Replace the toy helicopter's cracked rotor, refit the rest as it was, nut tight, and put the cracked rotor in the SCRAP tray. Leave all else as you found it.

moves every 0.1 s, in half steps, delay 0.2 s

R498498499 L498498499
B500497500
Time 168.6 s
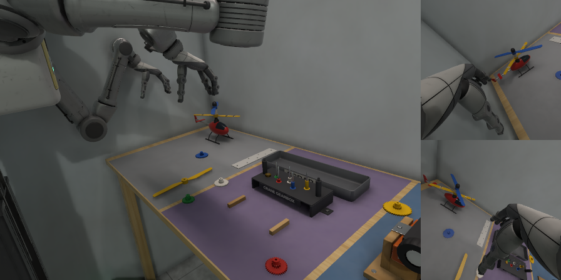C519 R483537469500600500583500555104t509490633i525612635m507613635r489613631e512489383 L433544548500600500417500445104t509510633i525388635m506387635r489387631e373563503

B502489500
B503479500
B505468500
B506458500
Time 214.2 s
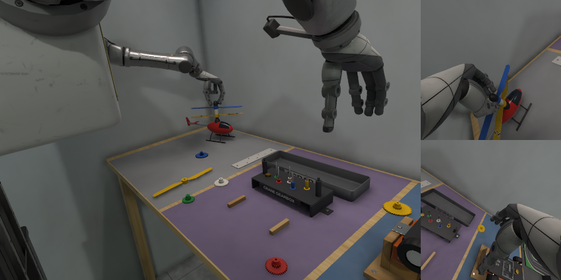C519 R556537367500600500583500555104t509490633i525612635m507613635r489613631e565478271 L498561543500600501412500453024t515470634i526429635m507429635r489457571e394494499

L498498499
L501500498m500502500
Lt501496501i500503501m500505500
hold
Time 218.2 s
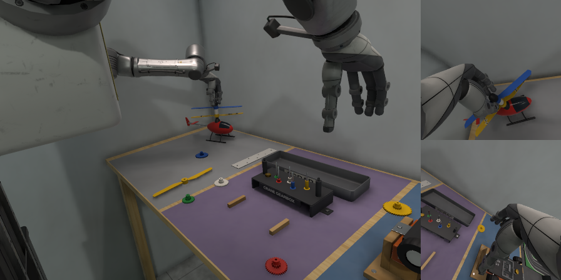C519 R556537367500600500583500555104t509490633i525612635m507613635r489613631e565478271 L498561543498600500450500413026t515470634i526429636m507428635r489457571e401505497

L499494502499562494500
L500492500
hold
L498496496500500500500
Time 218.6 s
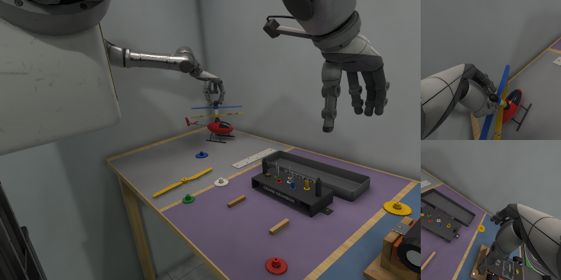C519 R556537367500600500583500555104t509490633i525612635m507613635r489613631e565478271 L498561544500600500412500453026t515470634i526429636m507429635r489456571e395495498

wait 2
L498500499t500499500i500503499m500501500
Lt501496500i500507499m500504500
L500498497i500506500m500504500
Lt501496500i500504500m500504500
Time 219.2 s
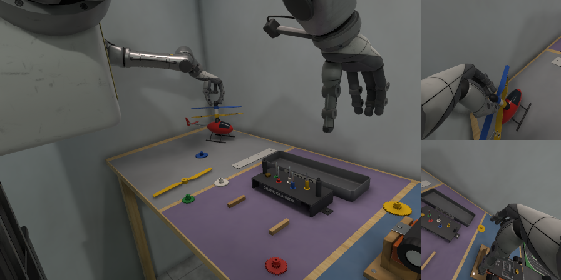C519 R556537367500600500583500555104t509490633i525612635m507613635r489613631e565478271 L498561544500600500411500454026t515470634i526429636m507429635r489456571e394495498

Lt500497500i500505500m500505500
Lt500497500i500503500
Lt500501500i499500500m500505500
Lt500495499i499503499m500502499
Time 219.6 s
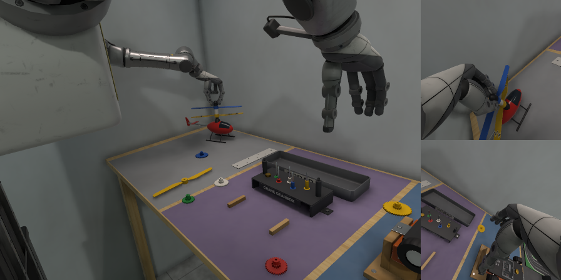C519 R556537367500600500583500555104t509490633i525612635m507613635r489613631e565478271 L498561544500600500411500454015t516466634i526435636m507434635r489456571e394495499

Lt501488497i499506498m500504498r500500497
Lt501487496i499506498
Lt501488496m500504498r500500497
L500502497t501488497i499507498m500505498r500500497
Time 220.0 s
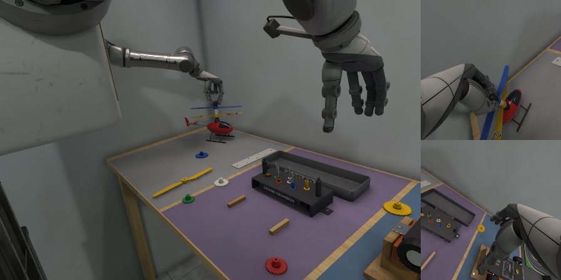C519 R556537367500600500583500555104t509490633i525612635m507613635r489613631e565478271 L498561544500600500411500454013t516465634i526437635m507436635r489456570e394495499

L500506497500494500500t501488497r500500497
L500506497500458500500t501487497m500506498r500500497e509538492
L500506497499418502500t501485496i498507498r500499497
L500506497500398500500t502483495i498508498m499507497r500499497
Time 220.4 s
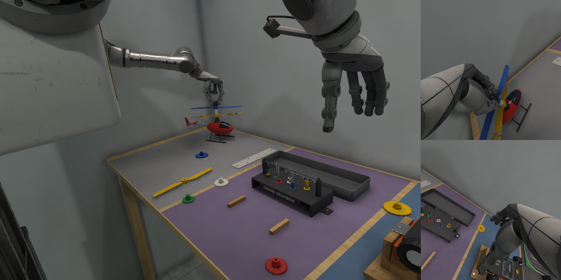C519 R556537367500600500583500555104t509490633i525612635m507613635r489613631e565478271 L498561544500600500412500452012t516465634i526438635m507436635r489456566e394495498

L500506497502394501500t502483494i498508497m499508496r500499497
L498504499502394501500t502483494r500499498
L498504499502394501500t502483494m500508497
L498504499502394501500t501483494r500498499e609538481
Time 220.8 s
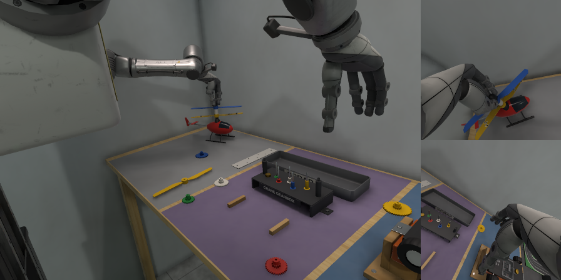C519 R556537367500600500583500555104t509490633i525612635m507613635r489613631e565478271 L498561544501600499453500412011t516464634i526438636m507436635r489455563e401507496

L500504497500394503500t501483494
L500504497500394503500t501483495
L498502496500402503500t501487496i499505498m499506498
L498500496500438503500t500496499i500502499m500502499
